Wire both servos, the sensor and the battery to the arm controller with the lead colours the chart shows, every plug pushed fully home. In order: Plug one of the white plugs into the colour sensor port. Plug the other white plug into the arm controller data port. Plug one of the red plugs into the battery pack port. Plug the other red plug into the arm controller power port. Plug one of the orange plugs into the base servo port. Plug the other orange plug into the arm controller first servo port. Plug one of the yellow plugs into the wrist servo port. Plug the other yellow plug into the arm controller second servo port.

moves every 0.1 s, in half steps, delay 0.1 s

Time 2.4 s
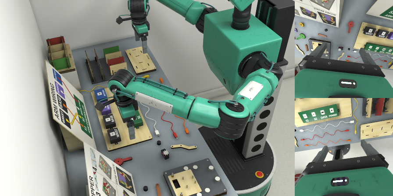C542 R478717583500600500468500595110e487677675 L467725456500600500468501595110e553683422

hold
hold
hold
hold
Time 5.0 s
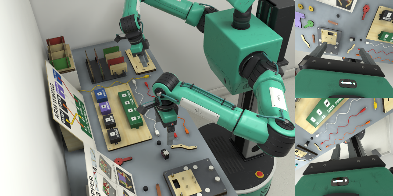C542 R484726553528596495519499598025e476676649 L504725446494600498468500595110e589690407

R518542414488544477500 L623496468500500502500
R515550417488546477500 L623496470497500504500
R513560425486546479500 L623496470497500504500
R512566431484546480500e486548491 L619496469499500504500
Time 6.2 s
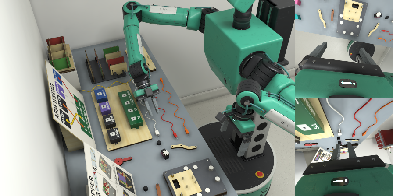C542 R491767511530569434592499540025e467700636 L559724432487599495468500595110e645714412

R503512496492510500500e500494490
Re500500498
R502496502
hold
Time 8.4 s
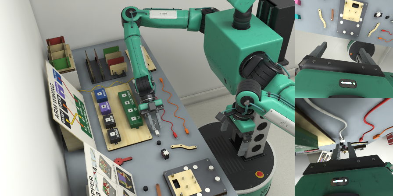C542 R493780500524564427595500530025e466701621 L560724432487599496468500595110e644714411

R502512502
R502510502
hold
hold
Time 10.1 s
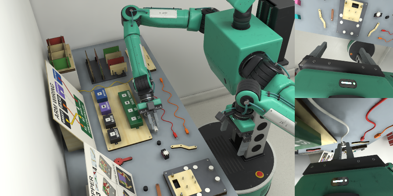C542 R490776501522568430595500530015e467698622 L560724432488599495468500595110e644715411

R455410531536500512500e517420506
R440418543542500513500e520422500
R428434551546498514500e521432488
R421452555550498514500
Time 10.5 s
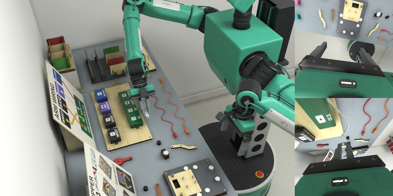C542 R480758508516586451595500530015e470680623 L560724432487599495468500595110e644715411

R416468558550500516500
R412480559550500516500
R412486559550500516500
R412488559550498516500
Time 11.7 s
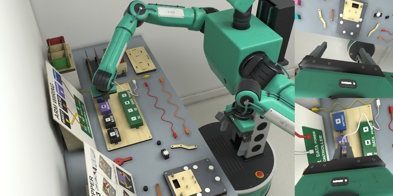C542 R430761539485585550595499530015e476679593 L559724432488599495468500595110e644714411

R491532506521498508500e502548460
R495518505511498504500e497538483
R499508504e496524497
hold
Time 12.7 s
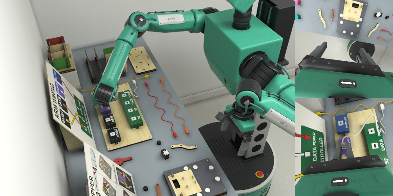C542 R428767540480577561595500531015e476689585 L560724432487599496468500595110e644715411

R497512504
R500510502
R502510502
R502510502
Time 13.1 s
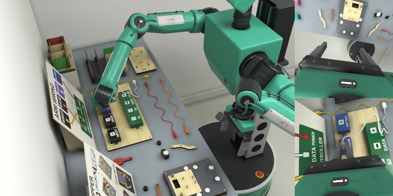C542 R427769540480577561595500531015e475691584 L560724432487599496468500595110e644715411

R502510502
R502508502
hold
hold
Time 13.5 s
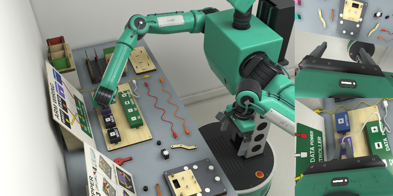C542 R427771540480577561595500531015e475692584 L560724432487599495468500595110e644715411

R502510502
R502516502
R502520502
R501522504
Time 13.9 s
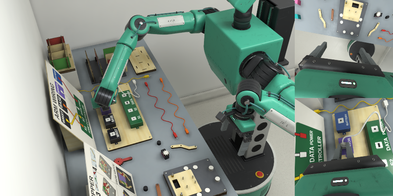C542 R427772540480576561595500531015e475693583 L560724432487599495468500595110e644714411

R501520504
R501514504
R501508504
R501500504
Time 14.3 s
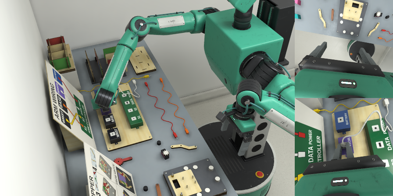C542 R427773540480576562595500531015e475694583 L560724432487599495468500595110e644714411

R501496504
R501494504 L502496502
hold
hold
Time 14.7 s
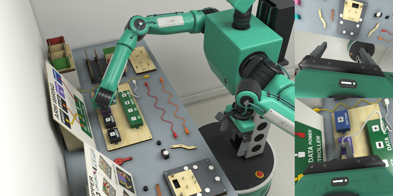C542 R427773540480577561595500531015e475693584 L559724432488599496468500595110e644715411

hold
R502494502500500500514
hold
hold
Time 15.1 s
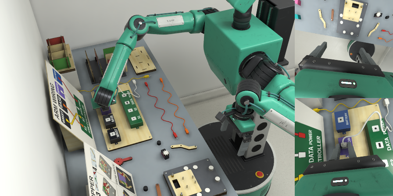C542 R427772540481578560595500531029e475693584 L560724432487599496468500595110e644715411

R502500502
R503492496 L496500511500496498460
R507478487 L488500528503492496460
R509460475498500500500 L476500548504486493460
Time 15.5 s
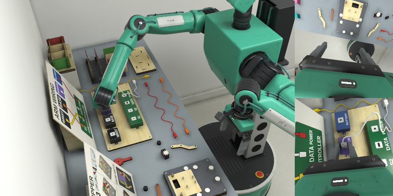C542 R427771539481577560595500531029e475692584 L559724433488599496466500594098e643714411

R511444466494500499500 L466502566504480489460
R515426458490500498500 L454504586507476485460
R516408450487500495500 L444506603508474483477
R523398470483500494500 L440506612510472484500
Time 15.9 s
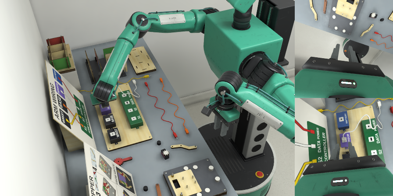C542 R430758531482581556595500531029e478687582 L550725448498600499452500588025e629705406

R533400509481500494500 L440506614511470486500e371432500
R542412552481500494500 L437506616511470486500e369438510
R549430582479502494500 L437504618513470486500e369448520
R549448598479502494500 L437506618515470487500e374460527
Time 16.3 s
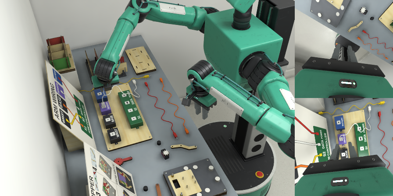C542 R437739534485588545595500532029e478673592 L536727472509599506435501576025e601690406

R548458606479500492500 L436506613515470487500e381468533
R550464606479500492500 L436506611517472489500e388474540
R549468608479502492500e517480646 L436506613516472491500
R549472610479502492500e525490646 L436506613516470491500
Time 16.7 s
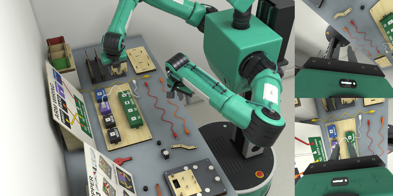C542 R447730556489595530595501532029e478663624 L522729495516597520420501560025e575682412

R548476612479500492500 L434506613518470491500
R550480613479500492500 L434508613518470491500
R551484611481500492500 L434508611518470493500
R551488611481502492500 L435514609519470496500e426508552
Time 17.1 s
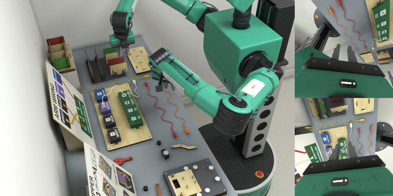C542 R456725579494599515595501532029e485663656 L508731519517592534409501541025e554680423

R551492611479502492500 L437520607519470496500e429512555
R551494611479500492500 L437530605519470496500e432524553
R551498611481500492500 L438540602521470498500e438530551
R551498611481500492500 L439552596520468500500e446534546
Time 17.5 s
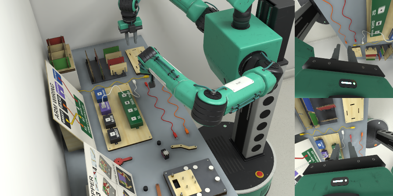C542 R466723603499600500595501531029e498673686 L494736542512586549402501521025e538683435

R553498609481500492500 L443562590520468500500e447540548
R551498609481500492500 L445568587520470502500e451544547
R551500609481500492500 L446572585520470502500e452544553
R548500602481500492500 L446572583520470504500
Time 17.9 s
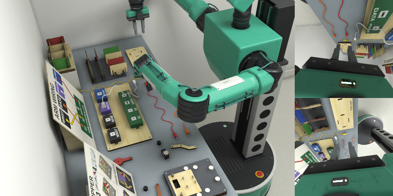C542 R476723626504599485595501532029e518693708 L482750562500578562400501499025e526690446

R544498593483500492500 L448572583520470504500
R536498575487500493500 L452566576519470506500
R528500553493500496500 L456556562517474506500
R518500532496500497500 L468542546513478505500e476490558
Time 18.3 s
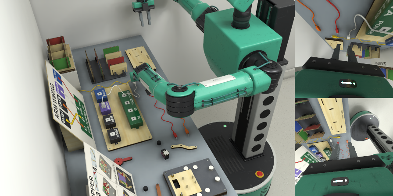C542 R484723644508596473595500532029e535713717 L472765580485569570402501478025e517698459

L477528532509484504500e481460563
L484514517505490505500e490450549
R504498499 L493506505e496468528
L498500498502498502500
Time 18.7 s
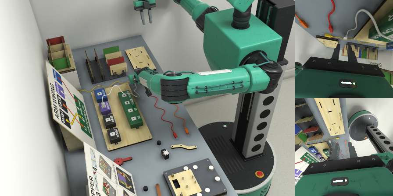C542 R485723647509596472595500532029e538717718 L467771586477565573405501469025e513692471

hold
R502498498 L502498498
hold
hold
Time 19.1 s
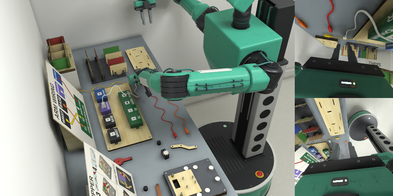C542 R485723647509596473595500532029e538717718 L467771586476564573405500468025e513690472

hold
hold
R503496495 L503498496
hold
L505498497
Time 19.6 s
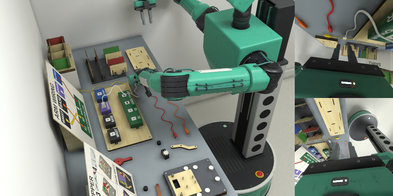C542 R485723647509596472595500532029e538717718 L467771586476564573405500468025e513690472

hold
hold
L498504510
L494510521e489516522
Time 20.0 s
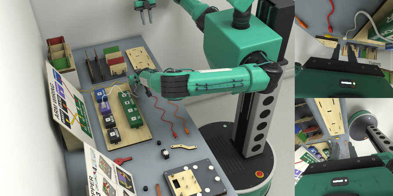C542 R485723647509596472595500532029e538717718 L467771586476564573405500468025e513689472

L491520533500502500500e484524536
L488528538e483528543
L489540534500502500500e482536545
L490544527e486538538
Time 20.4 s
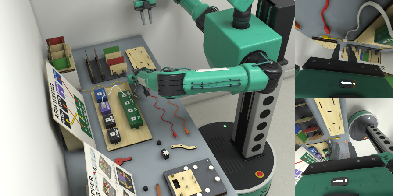C542 R485723647509596472595500532029e538717718 L464777593477564573405500470025e510693479

L495536515500502502500e490532527
L501522506
L502512498
L504510499
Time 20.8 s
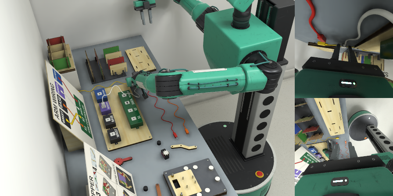C542 R485723647510596473595500532029e538716718 L463784596478564573404500471025e508699484

hold
hold
hold
hold
L502502500500500500475
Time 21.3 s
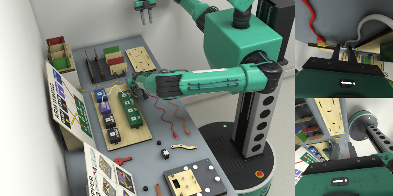C542 R485723647509596472595500532029e538716718 L463784596477564573404500471025e508699484

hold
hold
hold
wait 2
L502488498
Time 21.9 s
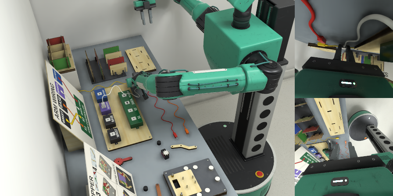C542 R485723647509596472595500532029e538716718 L463784596477564573404500471015e508700484

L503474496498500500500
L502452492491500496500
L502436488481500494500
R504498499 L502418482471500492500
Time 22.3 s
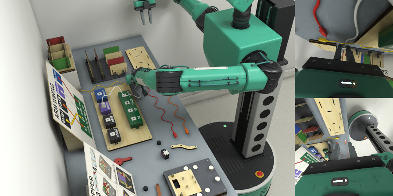C542 R485723647510596472595500532029e538717718 L463780595478566572404500471016e509694484

L501410476463500490500
L497412463458500487500
L496420448454500486500
L495434436452500486500
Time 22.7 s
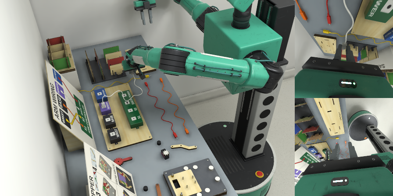C542 R485723647509596472595500532029e538717718 L462760589485586549404500470015e513674489

L495446427450500484500e519452539
L494462421450500484500e515464544
L492474419450500486500e511476545
L493486417450500486500e504488548
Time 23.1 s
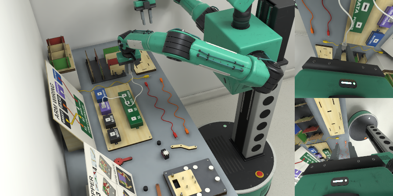C542 R485723647510596473595500532029e538717718 L461750573495599516405500470015e518663496

L493494417450500486500e493508542
L492508419450500486500e481534533
L491524423450500486500e472558529
L491544433450500484500e468576536
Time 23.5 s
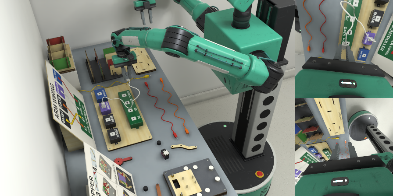C542 R485723647509596472595500532029e538716718 L459749558505599484405500470015e517663503

L495558446452500486500e464590546
L497562465456500487500e471594553
L498556479461500490500e476592556
L500542490469502492500e484582546
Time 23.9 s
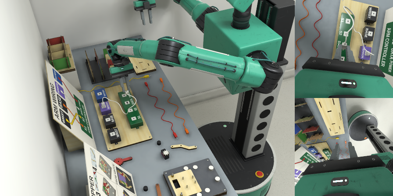C542 R485723647509596473595500532029e538717718 L457761547517585450405501469015e511680511

L501530494479502494500e488572528
L503516496488500498500e491552514
L503506496e495528503
hold
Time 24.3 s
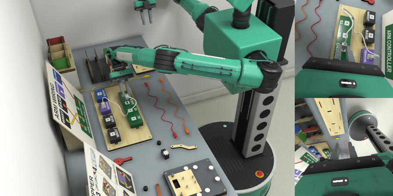C542 R485723647509596472595500532029e538717718 L457766546520576439405500469015e508693516

hold
hold
L500510498
L498520498
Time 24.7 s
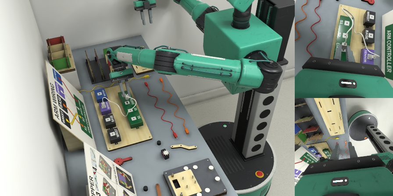C542 R485723647509596472595500532029e538717718 L457766546520576439405500469015e508694516

L498520498
L500512498
L502508498
L504508499
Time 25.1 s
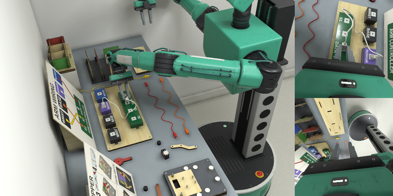C542 R485723647510596472595500532029e538717718 L456771546520576439405500469015e507697517

L502510500
L502510500
hold
hold
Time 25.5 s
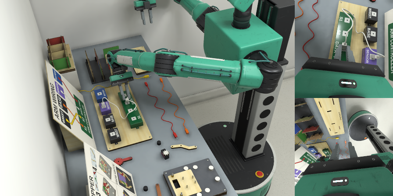C542 R485723647509596472595500532029e538716718 L456771546520576438405500469015e507698517

L502502498
L502494498500500500500
L502492500e500508500
Le500510500
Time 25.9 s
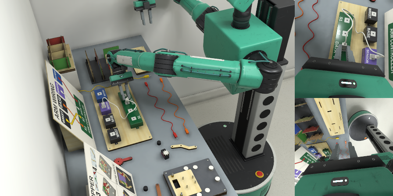C542 R485723647510596473595500532029e538717718 L456771546520576438405500469015e507698517

L502498498
L502504498
L502508498
L502510498
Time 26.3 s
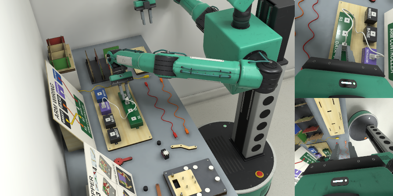C542 R485723647509596472595500532029e538716718 L456771546520576438405500469015e507700517

hold
hold
L502502498
L502494498
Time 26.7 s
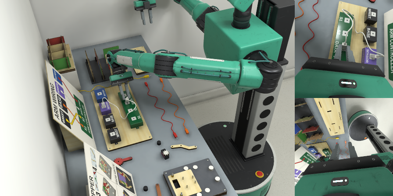C542 R485723647509596472595500532029e538716718 L456771546520575437405500469015e507700517

L503492496
L503492495
L505500497
L504506499
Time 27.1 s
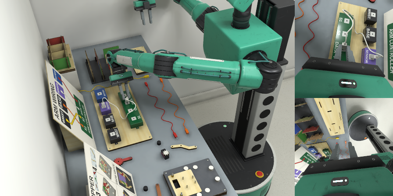C542 R485723647510596473595500532029e538716718 L456771545520576438405500469015e507699516

L502508498
L502508498
hold
hold
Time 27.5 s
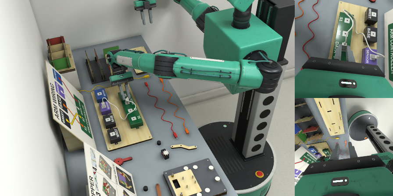C542 R485723647509596472595500532029e538716718 L456771546520575437405500469015e507700516

hold
L502500498
L502494500
L502492502
L501492504
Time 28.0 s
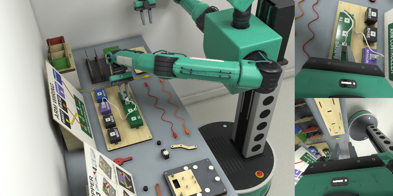C542 R485723647510596473595500532029e538716718 L456771546520576438405500469015e507700516

L501498504e500514508
L502506500e499520504
L502510498e500520502
L502510498
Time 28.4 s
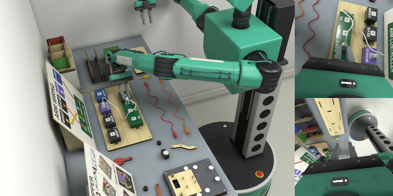C542 R485723647509596472595500532029e538717718 L456771547520576438405500469015e507701517

hold
hold
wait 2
L502502498
L502490498504500501500
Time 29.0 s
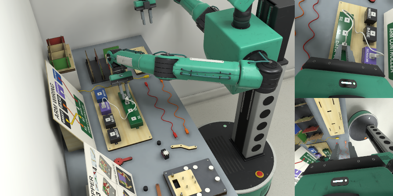C542 R485723647509596472595500532029e538716718 L456771547520575437405500469015e507702517

L505472503511500504500
L512458513521500506500
L525460530532500511500
L534474544540500512500e502464439
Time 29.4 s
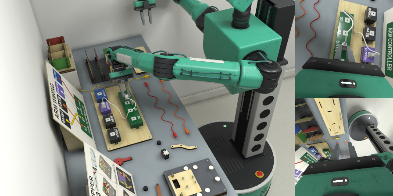C542 R485723647510596472595500532029e538716718 L457767548518580443405500469015e507697512

L540490553546500514500
L540500555552498515500
L540504555554498515500e508478430
L540506555554500515500e522418462
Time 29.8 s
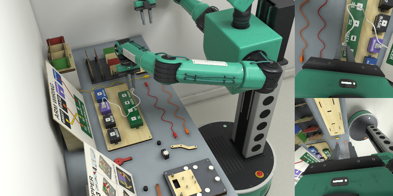C542 R485723647509596472595500532029e538717718 L464764559508596472405499469015e508692496

L538516553554500515500e532390482
L535526546554498515500e531410486
L526542532556498516500e521452476
L516556520556500518500e509492465
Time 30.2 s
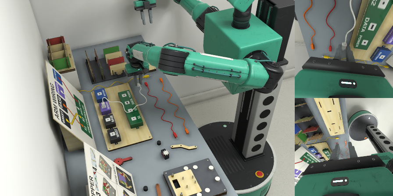C542 R485723647509596472595500532029e538717718 L471767570496599510405499469015e513673490

L509558508550500516500e502514462
L504552501544498513500e494536460
L503542496532498511500e493540464
L503530496523500507510e494530478
